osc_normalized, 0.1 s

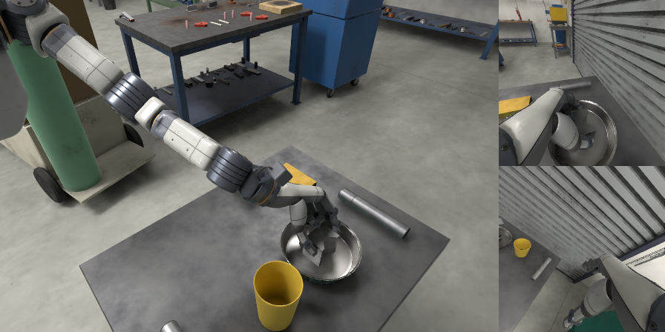R 531 18 386, 0 0 -100, 100 0 0, 96, tips 15 -12 123, 21 106 124, 4 106 125, -13 107 122, -28 104 102. L 672 412 60, 63 1 -78, -1 -100 -2, 33, tips 15 -14 125, 16 -80 126, 6 -44 75, -10 -40 66, -22 -40 59. Camera 854 76 529, -58 50 -64, 66 75 -1

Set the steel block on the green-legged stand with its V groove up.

[0.000, 0.000, 0.000, 0.000, 0.000, 0.000, -1.00, 0.000, 0.000, 0.000, 0.000, 0.000, 0.000, 0.000, 0.000, 0.000, 0.000, 0.000, 0.000, 0.000, 0.000, 0.000, 0.000, 0.000, 0.000, 0.000, 0.000, 0.000, 0.68, 0.000, 0.056, -0.006, 0.000, -0.044, -0.006, 0.000, 0.000, 0.000, 0.000, 0.000, 0.000, 0.000, 0.000, 0.000]
